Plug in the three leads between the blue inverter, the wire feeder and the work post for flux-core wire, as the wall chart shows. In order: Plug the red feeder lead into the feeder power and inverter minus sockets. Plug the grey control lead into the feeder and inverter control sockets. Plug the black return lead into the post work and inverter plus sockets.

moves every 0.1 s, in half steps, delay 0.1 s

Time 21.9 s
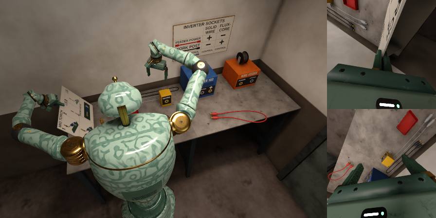C547 R483698500500600500407500537110e543654461 L318736476534582547418550473003e324687382

hold
hold
hold
L503502499497498501540
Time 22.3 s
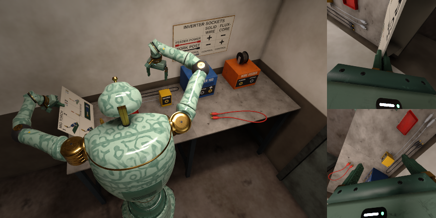C547 R483699500500600500407500537110e543654461 L318737476534581547418550474003e324687382

L501502498499498502540
L501500498498500499530
hold
hold
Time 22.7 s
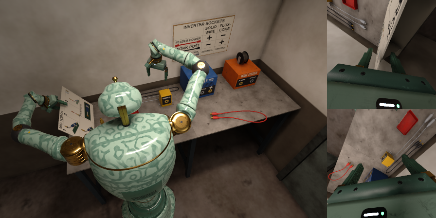C547 R483699500500600500407500537110e543654461 L318737476534581547418550473050e324687382

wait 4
L500498500
L496488492
L489472484
L483456475
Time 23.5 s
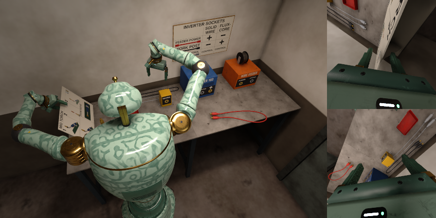C547 R483699500500600500407500537110e543654461 L318736475534582547418550473050e324686381

L480446470
L480448470
L483458475
L489474484
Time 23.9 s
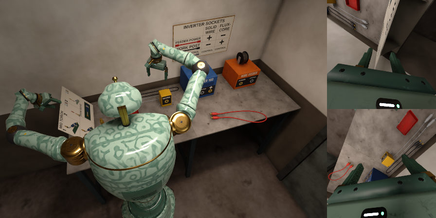C547 R483698500500600500407500537110e543654461 L313725469534581547418550473050e322682376

L496488494
hold
hold
hold
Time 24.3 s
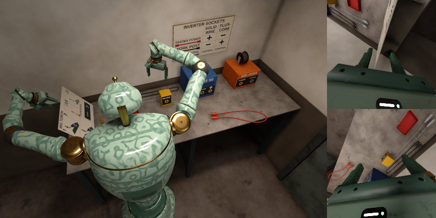C547 R483699500500600500407500537110e543654461 L312723468534582547418550473050e322681376

R496496494497510501460 L510496495497508501490
R489494488497522501460 L521490488495518503500
R481492481495538503460 L535480482490532505500
R473488474492550506460 L548472476485546508500
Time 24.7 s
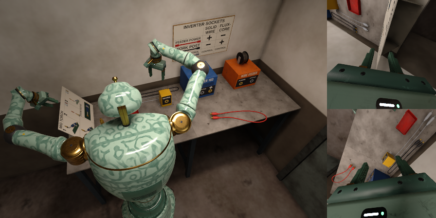C547 R481698498499600499412500548070e542654461 L315722466537583541415548479040e323679377

R468486470489560507500 L556468472481554513500
R466484468491564510500 L559464469482558515500
R466484468492566510500 L557462468484560516500
R466484470492568512500 L555462468486562518500
